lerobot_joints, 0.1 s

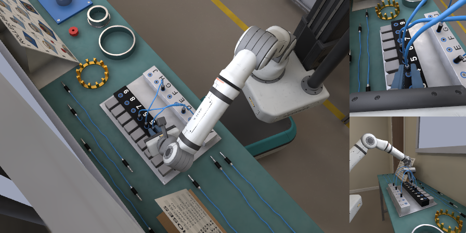R joints -30 38 81 -41 84 126, 614 154 108, 10 -71 -70, -99 -13 0, 13. Torso joints 412. Base. Camera 719 547 1195, -16 -35 -92, -93 37 2
{"j1.pos": -30.3, "j2.pos": 38.1, "j3.pos": 81.4, "j4.pos": -41.5, "j5.pos": 83.9, "j6.pos": 126.4, "grip.pos": 11, "t1.pos": 411.9, "forward.pos": 0.0, "left.pos": 0.0, "turn_left.pos": 0.0}

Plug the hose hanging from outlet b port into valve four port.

{"j1.pos": -30.4, "j2.pos": 38.6, "j3.pos": 81.5, "j4.pos": -41.5, "j5.pos": 83.5, "j6.pos": 126.8, "grip.pos": 0, "t1.pos": 412.0, "forward.pos": 0.0, "left.pos": 0.0, "turn_left.pos": 0.0}
